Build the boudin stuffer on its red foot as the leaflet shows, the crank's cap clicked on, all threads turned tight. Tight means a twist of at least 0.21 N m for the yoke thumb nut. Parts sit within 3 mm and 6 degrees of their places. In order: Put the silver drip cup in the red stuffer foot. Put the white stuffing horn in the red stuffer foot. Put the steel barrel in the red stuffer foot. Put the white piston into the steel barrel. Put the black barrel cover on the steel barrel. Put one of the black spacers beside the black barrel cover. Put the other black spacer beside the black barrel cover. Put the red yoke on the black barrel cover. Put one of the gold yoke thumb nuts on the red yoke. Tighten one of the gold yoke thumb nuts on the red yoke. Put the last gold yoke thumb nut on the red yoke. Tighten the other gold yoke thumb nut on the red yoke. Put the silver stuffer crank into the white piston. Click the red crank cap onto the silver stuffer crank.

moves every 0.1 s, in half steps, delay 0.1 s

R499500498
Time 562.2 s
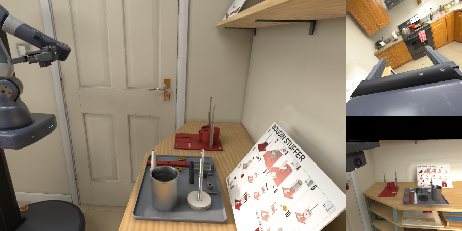C519 R365523467484507402403518517110e312468498

B503501500
B510502501
B521504503
B531506505
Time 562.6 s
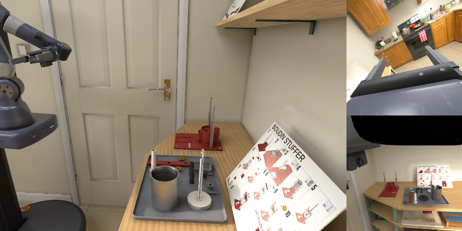C519 R368523467485507401403518517110e314468498

B541508506
B548510506
B555512507
B559513508
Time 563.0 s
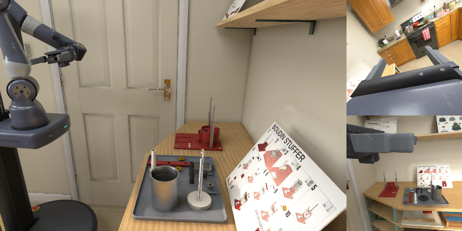C519 R385523469486507401403518515110e331468499

B563513509
B564513509
B567514510
B566514509
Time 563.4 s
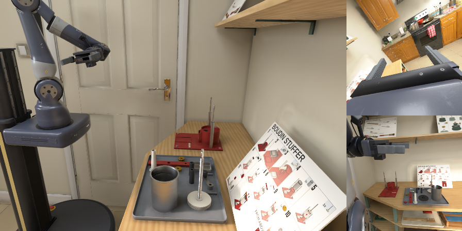C519 R417523473489507401402518512110e359468501

B561513508
B555511508
B550510507
B542509506
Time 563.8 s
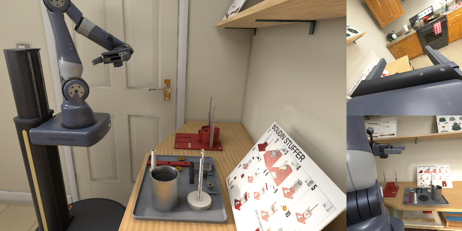C519 R445523478492507401402518510110e386468505

B534507505
B524505503
B514503502
hold
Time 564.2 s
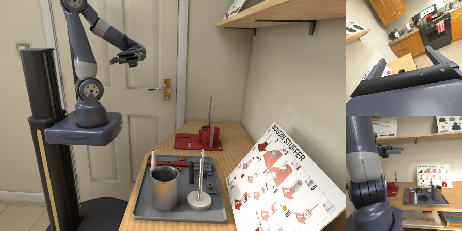C519 R459523480493507401402518509110e402468507

hold
hold
hold
R502500499
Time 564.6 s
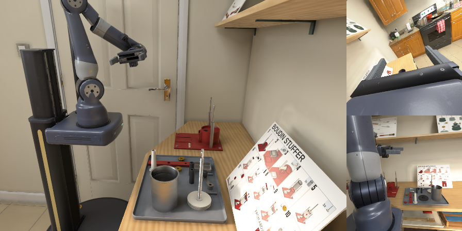C519 R459523481493507401402518508110e403468507

hold
hold
R506516498508502500462
R514538496518506499500
R526570495534512497500
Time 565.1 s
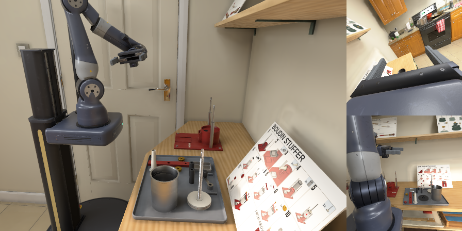C519 R459523481493508401402518509110e404468507

R537598498548518493500
R547616506557522487500
R553622513561526481500
R559624519562530475500
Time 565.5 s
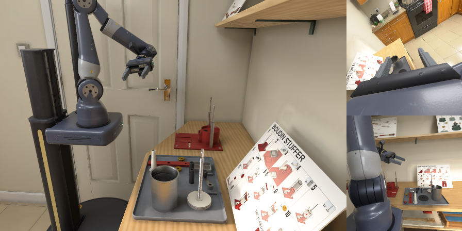C519 R467544481482541410405517527072e414468512

R566618522558534470500
R577610523557538464500
R586602520553542459500
R597592513548544456500
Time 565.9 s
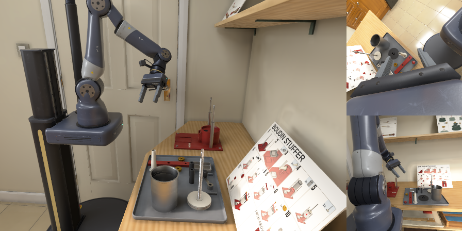C519 R481570485476579443420517558072e430470512

R602580503544546455500
R608570487539550452500
R611562474534552451500
R609554458529552453500
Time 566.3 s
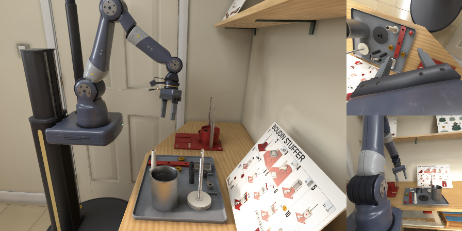C519 R504589486492597479452514587072e445475506

R605552443525552454500
R593550429520550457500
R579554425514548461500
R554560438509536471500
